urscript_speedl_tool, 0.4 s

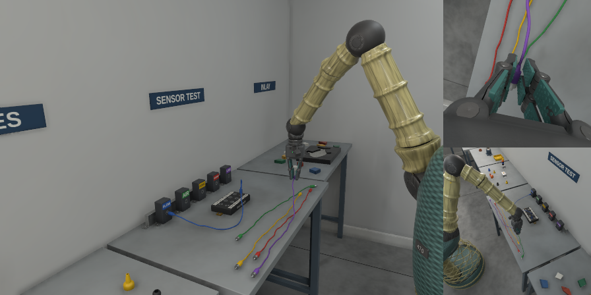R 325 467 1363, 0 100 1, -92 -1 39, 13. Base. Camera 590, -1 23 97, 100 4 0

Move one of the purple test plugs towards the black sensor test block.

speedl(in_tool([-0.011, 0.214, 0.070, 0.01, 0.00, -0.30]), a=5)
rq_move(254)
set_base([0.000, 0.000, 0.000])
